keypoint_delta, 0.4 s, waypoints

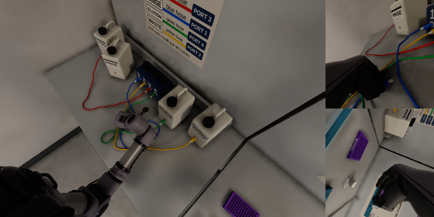R 345 592 -219, 93 33 -16, 14 9 99, 24, tips 15 27 124, 22 66 125, 5 66 125, -11 40 66, -27 38 59. L -189 750 324, 1 99 17, 89 7 -45, 7, tips 14 -35 124, 21 -57 126, 5 -57 125, -12 -41 58, -27 -39 53. Base. Head 36 62. Camera 1621, 0 88 47, 100 0 0

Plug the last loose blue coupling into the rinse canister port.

R500500500501500505500499496t500500500i500500500m500500500r500500500l500500500 L477444543493499504506500497t504472489i499518493m500515492r500497498l500499498 B500500500 E499500
